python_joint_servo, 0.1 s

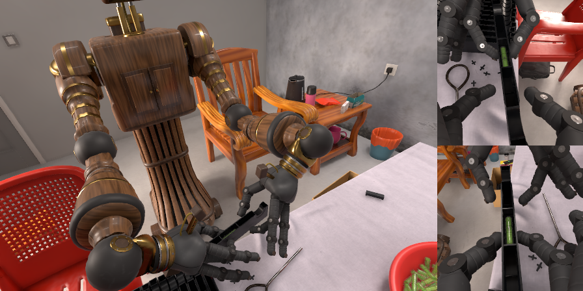R joints 63 -3 29 54 -97 -2, 714 -14 89, -14 81 -57, 99 16 0, 10, tips 0 -15 144, 23 78 145, 0 12 146, -23 78 145. L joints 51 0 56 50 -102 13, 701 60 95, -2 -75 -67, -100 2 0, 35, tips 0 27 145, 23 -99 132, 0 -26 146, -23 -99 132. Torso joints 595. Camera 990 -112 528, -78 32 -54, 44 89 -11
right.servo_j([1.097, -0.050, 0.505, 0.945, -1.689, -0.041])
right.gripper.move(0.010)
right.move_thumb(0.000, -0.015, 0.144)
right.move_index(0.023, 0.078, 0.145)
right.move_middle(0.000, 0.012, 0.146)
right.move_ring(-0.023, 0.078, 0.145)
left.servo_j([0.896, -0.006, 0.979, 0.866, -1.788, 0.222])
left.gripper.move(0.035)
left.move_thumb(0.000, 0.027, 0.145)
left.move_index(0.023, -0.099, 0.132)
left.move_middle(0.000, -0.026, 0.146)
left.move_ring(-0.023, -0.099, 0.132)
torso.move(0.595)

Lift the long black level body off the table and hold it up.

right.servo_j([1.095, -0.050, 0.511, 0.946, -1.691, -0.039])
right.gripper.move(0.000)
right.move_thumb(0.000, 0.010, 0.131)
right.move_index(0.023, 0.079, 0.145)
right.move_middle(0.000, -0.024, 0.123)
right.move_ring(-0.023, 0.079, 0.145)
left.servo_j([0.905, 0.004, 1.033, 0.870, -1.814, 0.280])
left.gripper.move(0.036)
left.move_thumb(0.000, 0.028, 0.144)
left.move_index(0.023, -0.102, 0.129)
left.move_ring(-0.023, -0.102, 0.129)
